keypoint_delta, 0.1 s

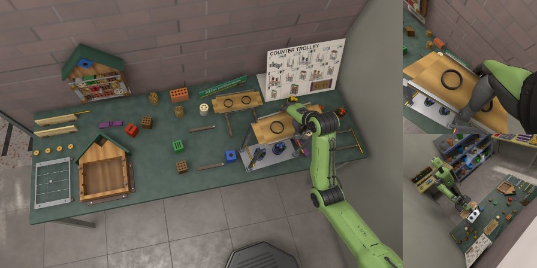R 341 968 446, 6 100 -1, -33 3 94, 96, tips 18 -15 121, 21 111 120, 4 110 124, -13 110 120. Base. Camera 1381, -1 92 38, 100 1 0

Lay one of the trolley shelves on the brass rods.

R500512501499501500499500500t497531503i500476506m500480502r501492502 B500500500
